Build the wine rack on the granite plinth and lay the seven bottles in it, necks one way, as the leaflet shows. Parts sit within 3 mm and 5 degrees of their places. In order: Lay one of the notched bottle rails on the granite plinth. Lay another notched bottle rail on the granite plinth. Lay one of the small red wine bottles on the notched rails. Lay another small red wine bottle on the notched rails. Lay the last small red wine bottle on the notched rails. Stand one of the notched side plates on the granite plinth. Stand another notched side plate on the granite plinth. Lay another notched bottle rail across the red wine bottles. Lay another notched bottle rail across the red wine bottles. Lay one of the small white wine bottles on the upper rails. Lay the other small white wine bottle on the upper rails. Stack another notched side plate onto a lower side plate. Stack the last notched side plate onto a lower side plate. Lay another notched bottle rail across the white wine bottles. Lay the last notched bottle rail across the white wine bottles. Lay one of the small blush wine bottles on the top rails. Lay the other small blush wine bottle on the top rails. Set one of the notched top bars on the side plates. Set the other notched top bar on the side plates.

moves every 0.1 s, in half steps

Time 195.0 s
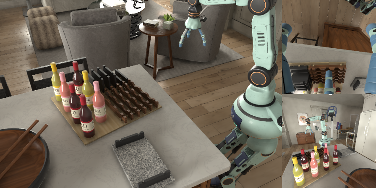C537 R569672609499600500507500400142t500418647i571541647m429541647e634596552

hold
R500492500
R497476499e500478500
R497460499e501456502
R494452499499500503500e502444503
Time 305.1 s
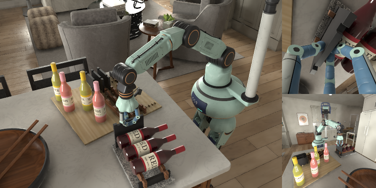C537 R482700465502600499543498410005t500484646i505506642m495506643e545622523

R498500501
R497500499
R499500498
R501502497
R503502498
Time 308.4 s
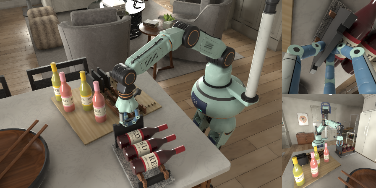C537 R482701466503600499544498410005t500484646i505506642m495506643e545622523

R499500498
R502500499500502500500
R502502499
R500506500
R500510500
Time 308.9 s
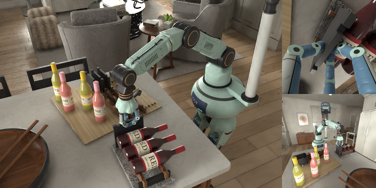C537 R482702465503600499543498410005t500484646i505506642m495506643e545623523

R500510500
R500510500
R500512500
R499500498
hold
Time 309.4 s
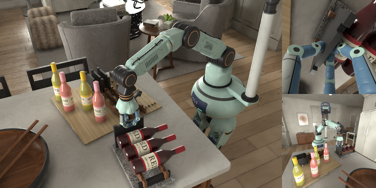C537 R482703465503600499543498410005t500484646i505506642m495506643e545623522

hold
hold
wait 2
R498502501
R498506501
R499508498
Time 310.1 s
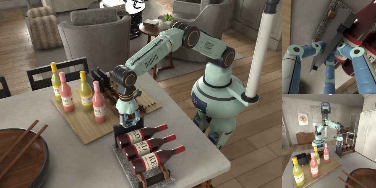C537 R482703465502600499543498410005t500484646i505506642m495506643e545623523

R499510498
R497510499
Ri476483478m524483477
hold
R497500499
hold
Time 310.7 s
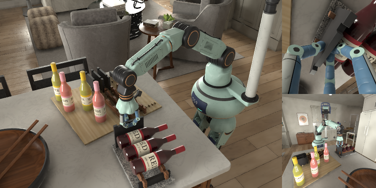C537 R482703466503600499543498410005t500484646i505506642m495506643e545623523

R499502498t500528483
R499502498
hold
hold
R500500500
hold
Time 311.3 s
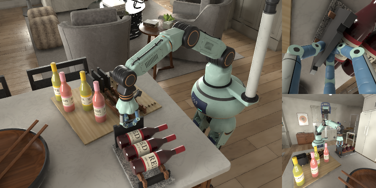C537 R482703465502600499543498410005t500484646i505506642m495506643e545623523

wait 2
Rt500517491i485489488m516489488
Rt500503499i497498499m503498499
Rt500498500i502501500m498501500
R499502498t500497500i504502500m496502500
Rt500496499i504502499m496502499
Ri503501500m497501500
Ri503501501m497501501
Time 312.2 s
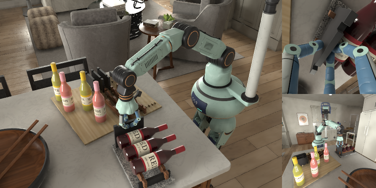C537 R482703465503600499543498410015t500479646i509509642m491509643e545623522

Rt500500501i506502502m494502502
Rt500500501i507502503m493502503
Ri506502503m493502502
Ri504501502
Ri503500501
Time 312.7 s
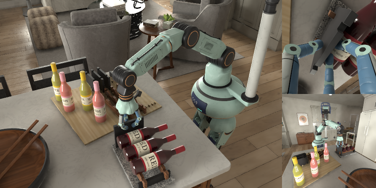C537 R482703465503600499543498410025t500479646i517511646m483511646e545623522

hold
R500492500t500498500i503501500m497501500
R500470500
R496456515500504500500t500498500
R487462548499516503500
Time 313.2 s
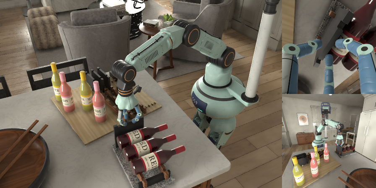C537 R482697468502600499541498409031t500477646i520511646m480512646e545621524

R477476579499526503500
R470486598498532501500
R468494605498534501500
R467496608499536503500
R468496609499536503500
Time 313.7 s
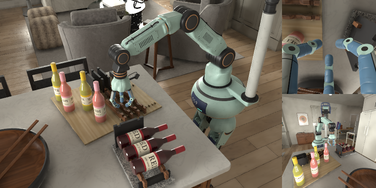C537 R473694495499600497511497401031t500476646i520512646m479512646e546610538

R471496610499536503500
R473494609499536503500
R477488608499534503500
R478486610497534502500
R477488608497536502500
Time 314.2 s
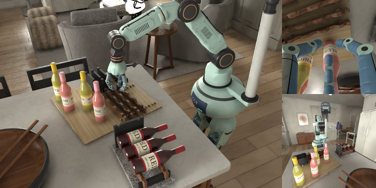C537 R466691524496600495478494403031t500476646i520512646m479512646e548604552

R472492607498536501500
R465498604498534501500
R459504603498532501500
R455508604498532501500
R453510601497530502500
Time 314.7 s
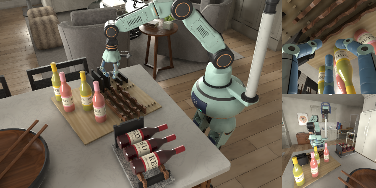C537 R455692553493600494449491415031t500476646i520512646m479512646e544605564

R452512599497530502500
R452512599497530502500
R450514600497530502500
R452516596497530502500
R456518591497528502500
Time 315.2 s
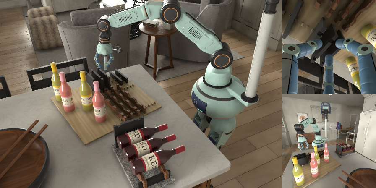C537 R443695577490599492429488431031t500476646i520512646m479512646e534614576

R461518578498524501500
R471520556498518501500
R482518534498510501500
R491508516501504502500
R498502504501502502500
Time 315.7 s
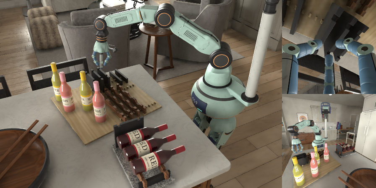C537 R436699590489599492420486441031t500476646i520512646m479512646e528623582

hold
hold
R499522498
R499544498499500498500
R499556498
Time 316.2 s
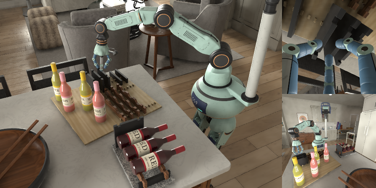C537 R436705590489599491420486442031t500476646i520512646m479512646e527624582

R499554498
R500548500
R500534500
R500520500
hold
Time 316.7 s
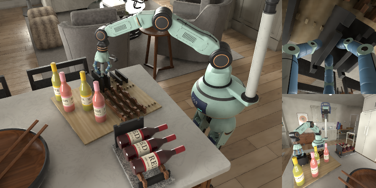C537 R435715590489599491420486442031t500476646i520512646m479512646e525627583

hold
hold
Rt500512500i491495500m509495500
hold
Rt500507500i491495500m509495500
Rt500507496i490494495m509494495
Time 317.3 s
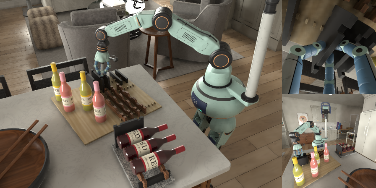C537 R436715590489599491420486442016t500484648i513509647m487509647e525627583

Rt500518488i478486483m521486484
Rt500525483i473483476m526483477
R500488500t500524485i479485481m521485482
R500466500t500527483i478483479m523483479
R502444496t500528481i476482477m524482477
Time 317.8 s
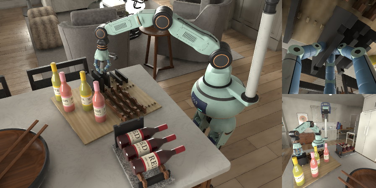C537 R436710590489599492420486442006t500485645i505507642m495507642e525626583

R509430492500496500500i476482476
R526424482503492501500t500529480i475481476m525482476
R547426470503488501500
R560434461503484501500
R564446459502482499500
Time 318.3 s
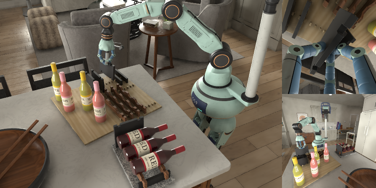C537 R445693584489599493425487435005t500485645i505507642m494507642e536612578

R555460464503484498500
R541474472503488498500
R526484482502492499500
hold
R502498499
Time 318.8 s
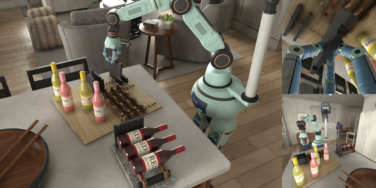C537 R455686578490599494432488428005t500485645i505507642m494507642e545603575

R498502501499500498500
R500500500
B500501500
B500504500
B500509500
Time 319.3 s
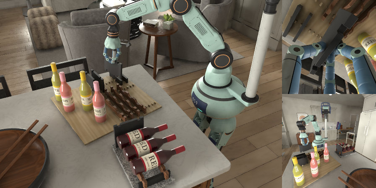C537 R455687577490599493432488428005t500485645i505507642m494507642e545603574

B500515500
B500520500
B499524500
B499527501
B500530501
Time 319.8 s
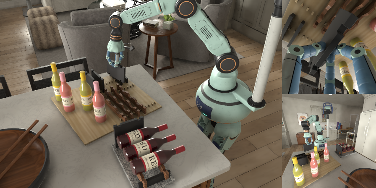C537 R460687566490599493432488428005t500485645i505507642m494507642e550603564

B500533500
B500535500
B499536500
B499537500
B499537500
